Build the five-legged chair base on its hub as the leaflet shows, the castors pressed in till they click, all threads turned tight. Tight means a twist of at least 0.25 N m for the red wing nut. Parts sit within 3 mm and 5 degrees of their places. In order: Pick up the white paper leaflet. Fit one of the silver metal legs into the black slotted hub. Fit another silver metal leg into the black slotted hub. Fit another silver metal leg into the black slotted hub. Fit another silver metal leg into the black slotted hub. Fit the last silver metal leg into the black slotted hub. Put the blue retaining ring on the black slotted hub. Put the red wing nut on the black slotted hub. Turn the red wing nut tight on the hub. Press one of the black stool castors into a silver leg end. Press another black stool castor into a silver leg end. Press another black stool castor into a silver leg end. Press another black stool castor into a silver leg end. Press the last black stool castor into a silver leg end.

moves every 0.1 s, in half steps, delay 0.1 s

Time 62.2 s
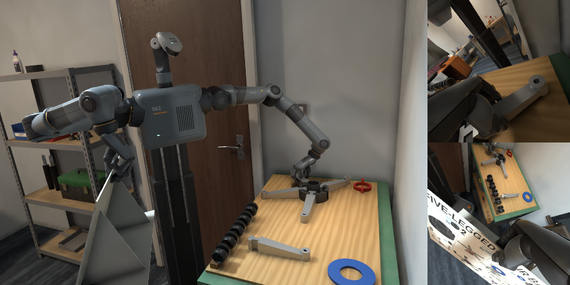C516 R418581456450586491585550515000t517540623i524553625m506553624r486543556e349547498 L597672618500600504599500514030t516477623i526431625m506431624r487458557e564560626

hold
L498500501t502472491m500513496r500499499
hold
hold
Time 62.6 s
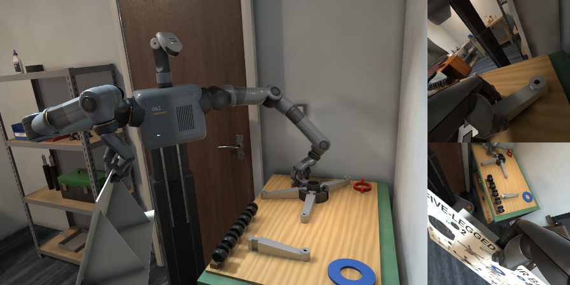C516 R418581456450586491585550515000t517540623i524553625m506553624r486543556e349547498 L597673618500600504599500514030t516477623i526431625m506431625r486457556e564561626

Lt502479494i499511497m500510497
Lt501493499i500504499m500504499
Rt507539477i498473484m500486492 Lt500501500i500499500m500499500
L500492500t500501500
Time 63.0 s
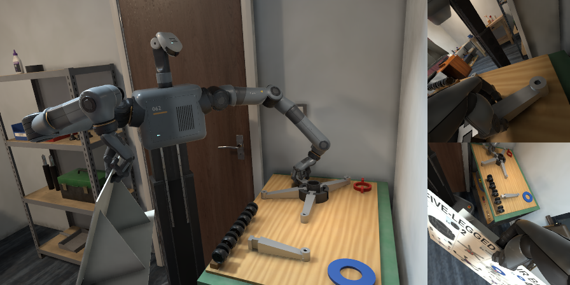C516 R418581456450586491585550515000t517540623i524553625m506553624r486543556e349547498 L597673618500600504599500514032t516479624i526431625m506430625r486457556e564560626

L499474498t500501500i500498500m500498500
L495454493t500501500i500498500m500498500
L489434474500496500500t500505500i501494500m500495500r500501502
L480426454498490501500t501507500i501492500m500493500r500502506
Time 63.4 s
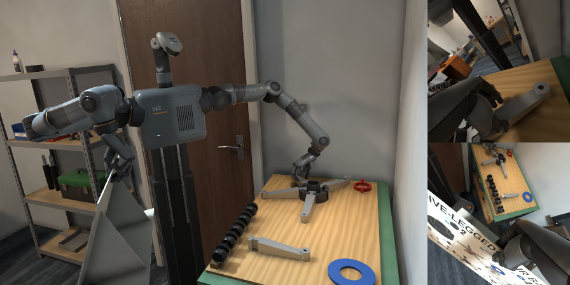C516 R418580456450586491585550515000t517540623i524553624m506553624r486543556e349547498 L596664616500600505599499515038t516481624i526427625m506427625r486457557e565550626

L468438426496484499500t501505500r500503506
L456462405494480500500r500502506
L452484394494478500500r500501505
L452498392494476500500
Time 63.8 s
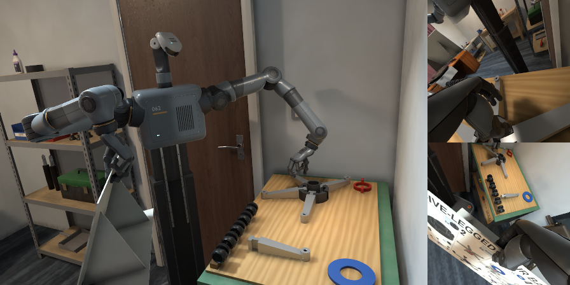C516 R418581455450586491585550515000t517540623i524553624m506553624r486543556e349547498 L589654600500600502596499527048t517486624i526421625m506421625r487460563e564539624

L452502392494476500500
L451502390493476498500
L449502391495476498500r500500501
L450502393495478498500
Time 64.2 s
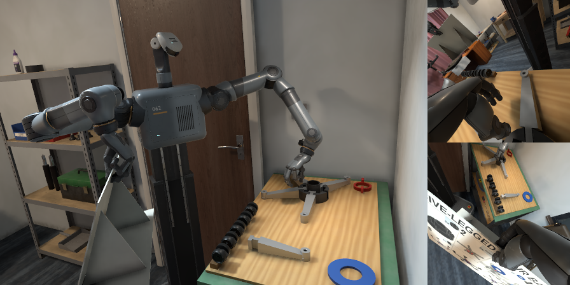C516 R418580456450586491585550515000t517540623i524553624m506553624r486543556e349547498 L577655573502600498589499546049t517486624i526421625m506421625r487460566e565537622

L450504393493478498500
L451504390493476498500
L452502392495476498500
L452502392495478498500
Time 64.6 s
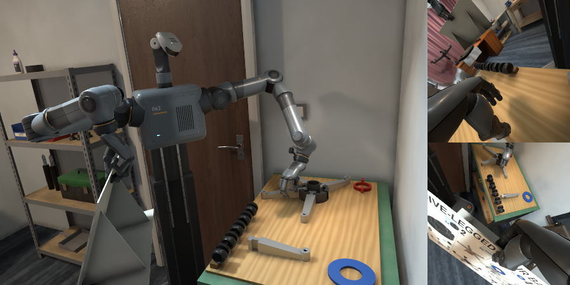C516 R418581456450586491585550515000t517540623i524553624m506553624r486543556e349547498 L566656549504600496580499560049t517486624i526421625m506421625r487460567e566544621

L449504391494478496500e511544477
L449504391494476496500e512542468
L449502391494476496500e508550463
L450502393495478498500
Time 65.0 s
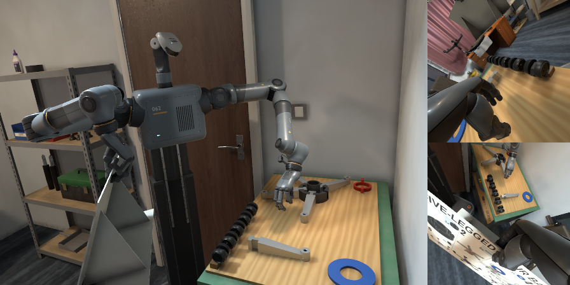C516 R418581455450586491585550515000t517540623i524553624m506553624r486543556e349547498 L555656525508599494568499573049t517486624i526421625m506421625r487460567e569555615

L447504391495478498500
L450506393496476495500
L452506400496478495500
L460508408496480495500
